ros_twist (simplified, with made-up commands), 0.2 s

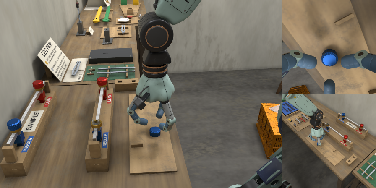R 441 -73 42, 0 0 -100, 34 -94 0, 40, tips 0 -28 132, 24 14 133, -24 14 132. Camera 617 491 477, -21 -84 -50, -97 26 -3

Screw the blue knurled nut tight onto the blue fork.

twist: {linear: {x: 0.002, y: -0.001, z: -0.023}, angular: {x: 0.00, y: 0.00, z: 0.00}}
gripper: {position: 0.040}
thumb: {thumb_x: 0.000, thumb_y: 0.000, thumb_z: 0.000}
index: {index_x: 0.000, index_y: 0.000, index_z: 0.000}
middle: {middle_x: 0.000, middle_y: 0.000, middle_z: 0.000}
